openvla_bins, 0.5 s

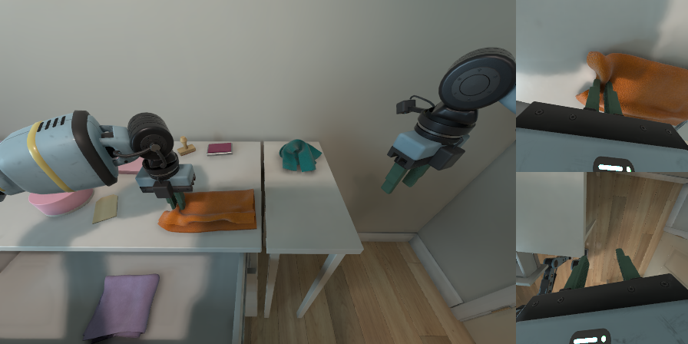R 302 24 403, -1 74 67, 94 -22 25, 50. L -210 86 499, -3 74 67, 100 -2 7, 9. Base. Head 0 42. Camera 1243, 0 -74 -67

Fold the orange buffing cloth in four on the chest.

128 128 128 128 128 128 116 147 107 110 128 114 143 11 128 128 128 128 128
